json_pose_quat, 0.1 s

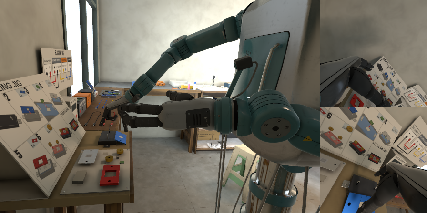R 538 -267 57, 10 7 -99, 96 -26 8, 70, tips 15 -12 123, 15 102 125, 6 43 74. L 382 103 257, 60 -80 -1, -78 -59 21, 96, tips 15 12 123, 21 -106 124, 4 -106 125. Camera 375 491 347, -4 -97 -25, -100 3 6
{"right": {"position": [0.538, -0.267, 0.057], "rotation": [0.003, 0.791, 0.609, 0.063], "gripper": 0.070, "thumb": [0.015, -0.012, 0.123], "index": [0.015, 0.102, 0.125], "middle": [0.006, 0.043, 0.074]}, "left": {"position": [0.382, 0.103, 0.257], "rotation": [0.379, 0.666, -0.250, 0.593], "gripper": 0.096, "thumb": [0.015, 0.012, 0.123], "index": [0.021, -0.106, 0.124], "middle": [0.004, -0.106, 0.125]}}

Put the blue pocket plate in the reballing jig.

{"right": {"position": [0.529, -0.267, 0.060], "rotation": [0.002, 0.854, 0.511, 0.098], "thumb": [0.015, -0.013, 0.124], "index": [0.015, 0.106, 0.123]}}
